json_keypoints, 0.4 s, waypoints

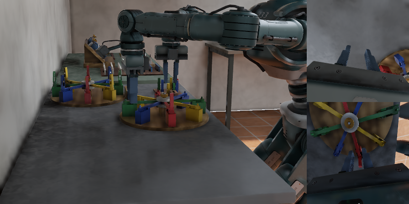R 416 -12 162, 1 0 -100, -98 -18 -1, 23. L 520 303 170, 1 0 -100, 24 -97 0, 40. Base. Camera 406 1376 427, 5 -97 -24, -100 -5 0
{"right": {"points": [415.4, -11.7, 281.8, 437.1, -8.2, 161.9, 395.3, -15.8, 161.6]}, "left": {"points": [519.7, 302.5, 290.4, 527.6, 273.4, 170.4, 513.0, 332.0, 170.4]}, "base": [0.0, 0.0, 0.000]}

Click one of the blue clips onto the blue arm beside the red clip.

{"right": {"points": [429.9, -163.4, 281.8, 451.2, -161.1, 161.9, 409.0, -166.7, 161.8]}, "left": {"points": [519.4, 302.5, 290.6, 527.3, 273.5, 170.5, 512.7, 332.1, 170.6]}, "base": [-0.1, 0.1, 0.000]}
